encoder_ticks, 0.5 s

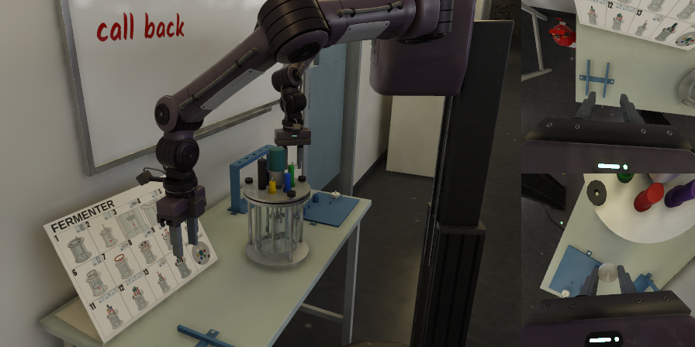R joints 77 52 -113 114 -62 -21 -139, 353 -207 237, 0 1 -100, 95 30 0, 34. L joints 88 43 -124 71 -55 10 -76, 537 348 239, 0 0 -100, -29 -96 0, 44. Torso joints 941. Base. Camera 252 1108 691, 15 -93 -34, -99 -15 -2
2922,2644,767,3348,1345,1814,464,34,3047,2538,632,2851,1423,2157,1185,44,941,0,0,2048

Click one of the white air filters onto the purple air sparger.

3002,2442,838,3278,1226,1922,561,25,3047,2539,632,2853,1424,2156,1185,44,941,0,0,2048
